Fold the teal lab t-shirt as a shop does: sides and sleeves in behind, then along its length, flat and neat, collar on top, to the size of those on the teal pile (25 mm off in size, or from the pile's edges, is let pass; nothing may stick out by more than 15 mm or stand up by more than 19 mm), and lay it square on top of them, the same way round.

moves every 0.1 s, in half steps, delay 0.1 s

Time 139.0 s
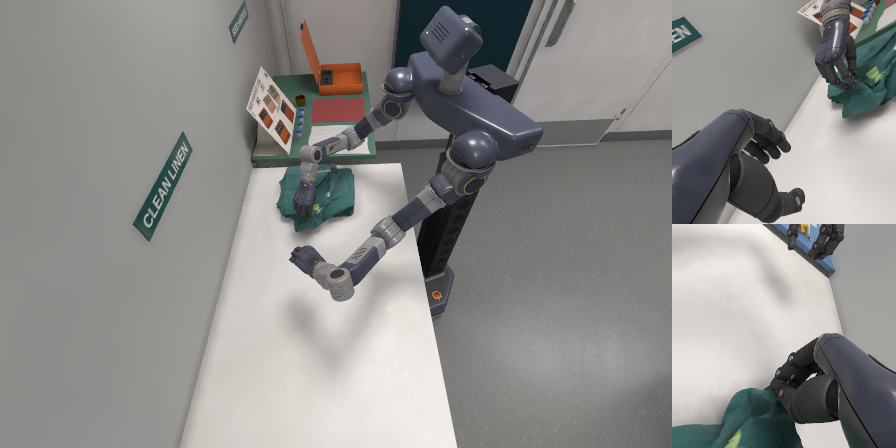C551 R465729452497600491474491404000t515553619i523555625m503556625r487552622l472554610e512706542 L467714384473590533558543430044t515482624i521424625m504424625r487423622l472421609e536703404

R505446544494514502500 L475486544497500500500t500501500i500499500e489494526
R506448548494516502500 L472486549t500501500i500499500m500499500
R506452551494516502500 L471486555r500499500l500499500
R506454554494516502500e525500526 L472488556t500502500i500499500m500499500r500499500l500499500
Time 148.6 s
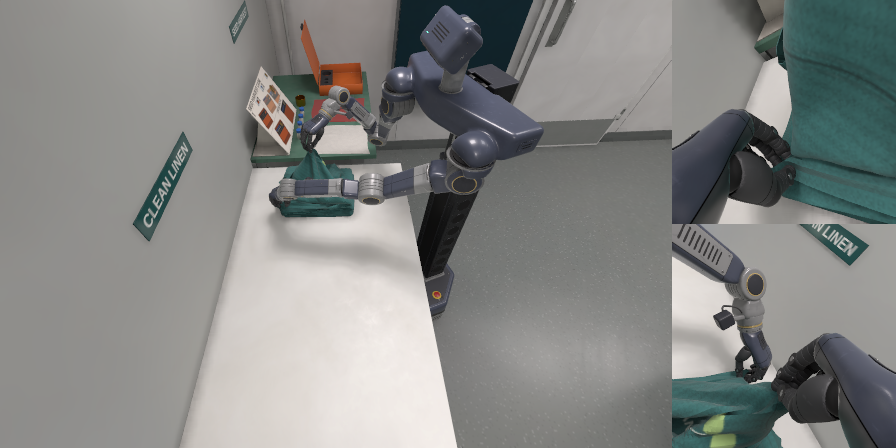C551 R468692507474594477430466438000t515553619i522555625m503556625r487551622l472553610e543712555 L435741476497600505557506418001t516456621i521441625m504440624r487445622l473443609e524684436

R502492499e500492503 L506498498i499517494e500490503
R502478499e500478503 L506486498m500507497e500478503
R503466500e500466500 L506470501m501508497r500501500l500501500e498464501
R504454499e497458502 L504456499t502478490i498518493e500458500
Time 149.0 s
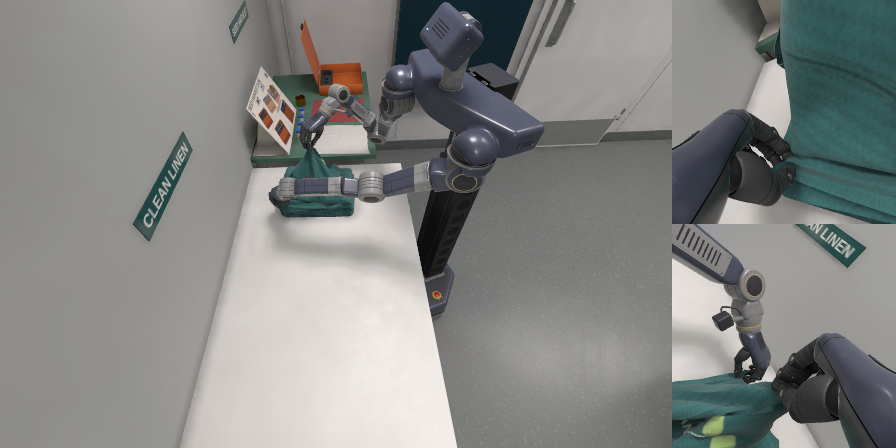C551 R467689507474594477430466438000t515553619i522555625m503556625r487551622l472553610e543709556 L435739476497600504557505418001t516456621i522441626m504440625r487445622l473443609e524682437

R506446498e490450510 L504444499e500458500
R503450498e493454508 L504448499t502478489m500508497r500501500l500501500e500458500
R502458499e497460500 L503456498t503478489e497456500
R502460499e499462498 L503460498i500519493e497456500
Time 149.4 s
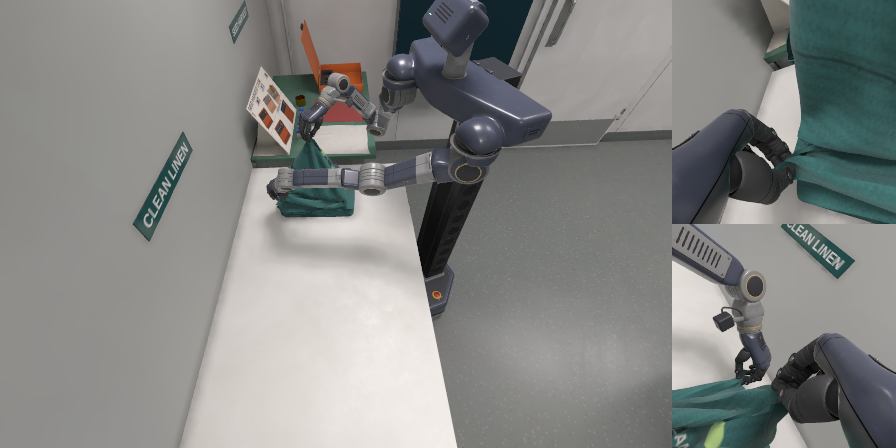C551 R468677507474594477430466438000t515553619i522555625m503556625r487551622l472553610e542697557 L435727476497600504556505418001t516456622i519440626m504440625r487446622l472444609e524671437

R503460498e500460500 L503458498r500501500e499458498
R503458498e500460500 L503458498m500509497e498458497
R504460499e500460500 L503460498l500501500e498456497
R504462499e502462499 L503460498t503477488i500520492e497458500
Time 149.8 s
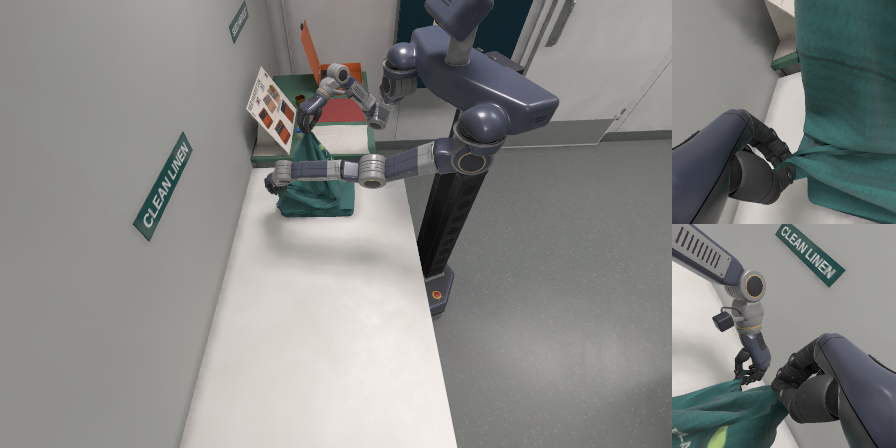C551 R468669507474594477430466438000t515553619i522555625m503556625r487551622l472553610e542689557 L435719476497600504556505418000t516456622i519440626m504441625r487447622l472445609e524662437

R502460499e499462498 L504460499m501509496r500501500e499458498
R502460499e499460498 L504460499e499456498
R504460499e502460499 L503460498e497456500
R504466499e504464495 L503464498e498456497
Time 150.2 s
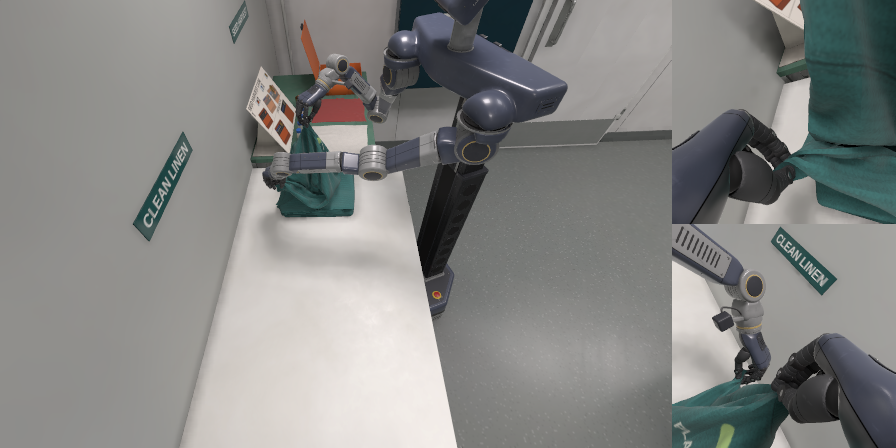C551 R468660507474594477430466438000t515553619i522555625m503556625r487551622l472553610e542680557 L435710476497600504557505418000t515456622i518440626m504441625r487448622l472446609e524654437

R503476498e507474490 L504476499e496460495
hold
hold
hold
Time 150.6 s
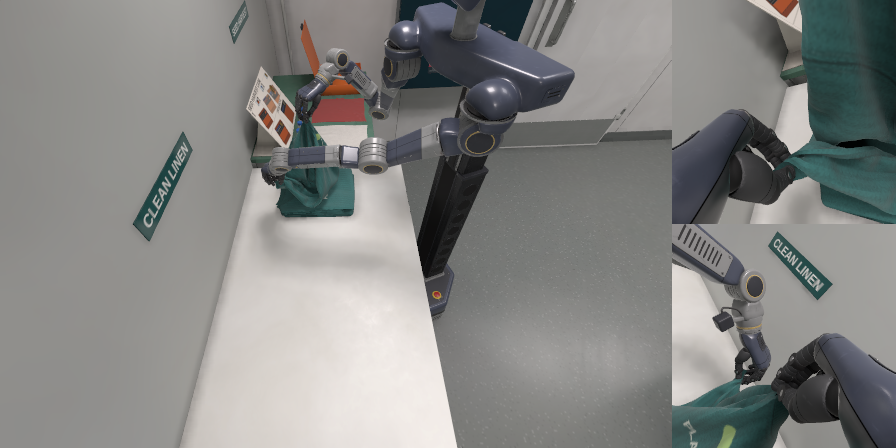C551 R468658507474594477430466438000t515553619i522555625m503556625r487551622l472553610e544677555 L435707476497600504557505418000t515456622i518440626m504441625r487448622l472446609e524649437

hold
hold
hold
hold
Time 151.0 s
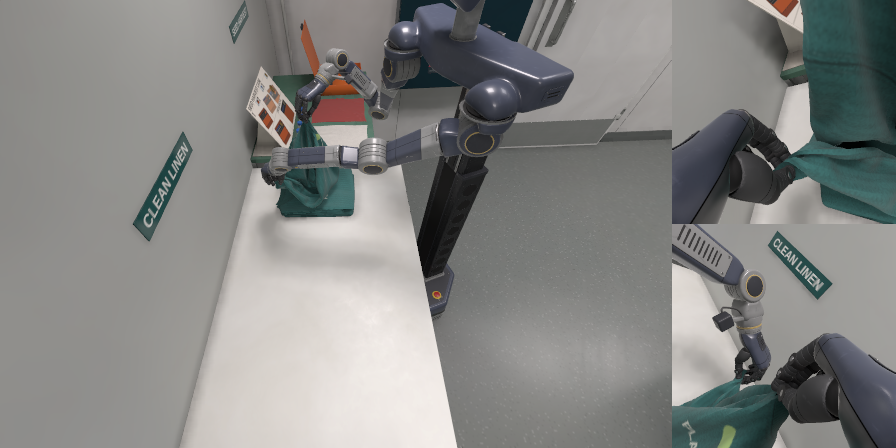C551 R467658507474594477430466438000t515553619i522555625m503556625r487551622l472553610e543677555 L435707476497600504557505418000t515456622i518440626m504441625r487448622l472446609e524649437

hold
hold
hold
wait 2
R504492499498502501500 L509480486502494503500
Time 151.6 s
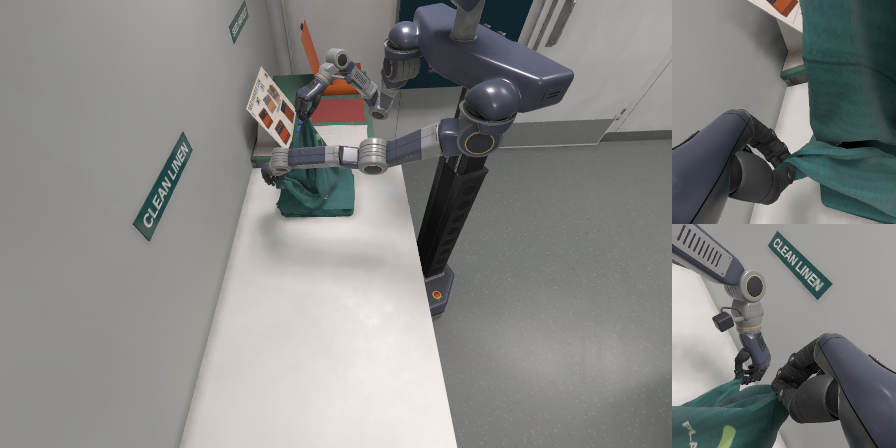C551 R467658507474594477430466438000t515553619i522555625m503556625r487551622l472553610e543677555 L435707476497600504557505418000t515456622i518440626m504441625r487448622l472446609e524649437

R504488499 L514464472505488504500
R504486499498502504500 L520460467506486505500
R504486499498504504500 L521458464506486505500
R503484500498504504500 L521456461506486505500
